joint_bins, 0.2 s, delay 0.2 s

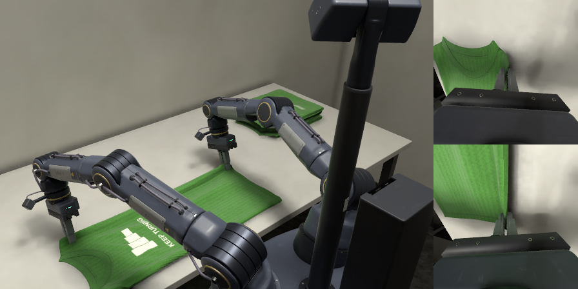R joints 6 74 -6 33 -16 91 -94, 606 -284 26, -34 -1 -94, 94 1 -34, 5. L joints 9 73 -11 33 -12 90 -98, 595 333 24, -34 -1 -94, 94 2 -34, 4. Torso joints 514. Base. Camera -462 745 961, 64 -59 -49, -66 -75 4

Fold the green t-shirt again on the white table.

128 131 128 121 128 129 127 6 129 133 129 116 128 132 127 2 128 128 128 128
